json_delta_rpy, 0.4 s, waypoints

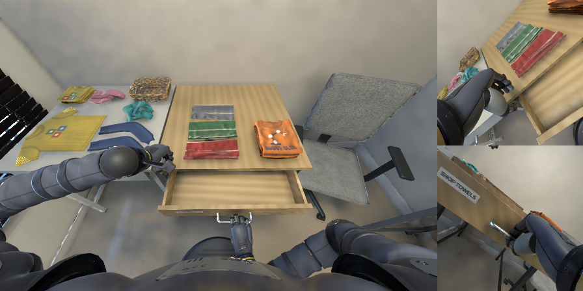R 267 -60 703, 66 8 -75, 74 10 67, 0, tips 14 45 122, 17 53 124, 4 50 122, -12 49 120, -29 57 110. L 405 188 922, 0 0 -100, -99 15 0, 29, tips 15 -25 124, 21 -69 125, 4 -69 126, -12 -69 122, -27 -71 109. Base. Head 0 52. Camera 126 0 1406, 61 0 -79, 0 -100 0

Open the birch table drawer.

{"right": {"position": {"x": -10.7, "y": 0.5, "z": 1.1}, "rotation": {"roll": 0.2, "pitch": -1.7, "yaw": 0.2}, "thumb": {"thumb_x": 5.9, "thumb_y": 28.0, "thumb_z": -16.3}, "index": {"index_x": 2.4, "index_y": -16.2, "index_z": -7.3}, "middle": {"middle_x": 0.1, "middle_y": -3.5, "middle_z": -1.7}, "ring": {"ring_x": 0.2, "ring_y": -1.3, "ring_z": -0.6}, "little": {"little_x": 1.8, "little_y": -3.3, "little_z": -1.2}}, "left": {"position": {"x": -0.3, "y": 0.3, "z": 0.3}, "thumb": {"thumb_x": 0.0, "thumb_y": -0.1, "thumb_z": 0.0}, "index": {"index_x": 0.0, "index_y": 0.1, "index_z": 0.0}, "middle": {"middle_x": 0.0, "middle_y": 0.1, "middle_z": 0.0}, "ring": {"ring_x": 0.0, "ring_y": -0.1, "ring_z": 0.0}, "little": {"little_x": 0.1, "little_y": -0.1, "little_z": 0.0}}, "base": {"forward": -0.1, "left": 0.0, "turn_left": 0.0}, "head": {"pan": -0.1, "tilt": 0.0}}
